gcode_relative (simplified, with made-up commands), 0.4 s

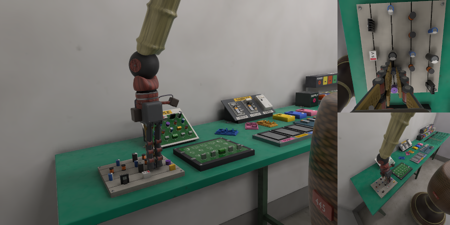R 545 -244 837, 0 0 -100, 50 -86 0, 9. Base. Camera 439 401 1111, 8 -98 -20, -100 -6 -7

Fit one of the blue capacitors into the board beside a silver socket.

G91 G1 X-4.6 Y-1.9 Z25.8 A0.0 B0.0 C0.0 S7.7
